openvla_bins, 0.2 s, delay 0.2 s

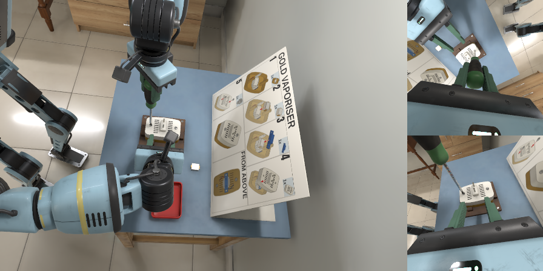R -115 13 733, -9 -46 88, 98 10 16, 42. L -127 -105 648, -19 46 87, -64 -72 25, 29. Camera 758, 18 -46 -87

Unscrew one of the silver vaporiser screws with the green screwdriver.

128 128 128 128 128 128 98 128 126 125 128 128 128 1
